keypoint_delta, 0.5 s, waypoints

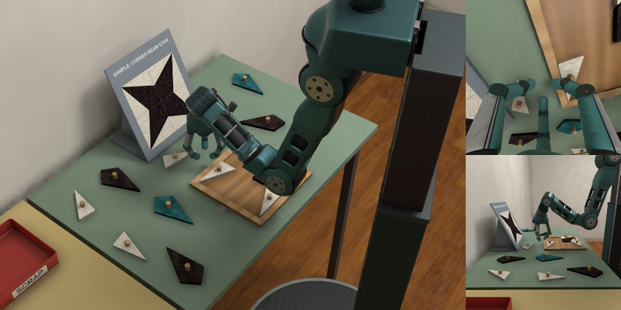R -80 1240 1298, 0 100 0, 4 0 -100, 31, tips 0 -24 153, 20 12 153, -21 12 153. Base. Camera 1290, 0 69 72, 100 0 0

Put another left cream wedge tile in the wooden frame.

R501499500502501495501501504t500501500i500499500m500500500 B552500500
